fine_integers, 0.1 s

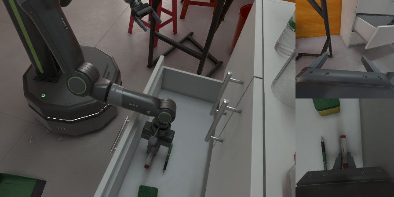R 490 -429 17, -13 -24 -96, -98 19 9, 15. L 402 250 141, 72 -51 -46, -56 -83 4, 110. Camera 489 -826 800, -5 64 -76, 99 13 5
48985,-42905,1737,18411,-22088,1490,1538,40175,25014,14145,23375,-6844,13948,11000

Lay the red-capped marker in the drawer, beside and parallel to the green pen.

48975,-42784,1660,18405,-22079,1480,2938,40183,25040,14116,23373,-6847,13957,11000
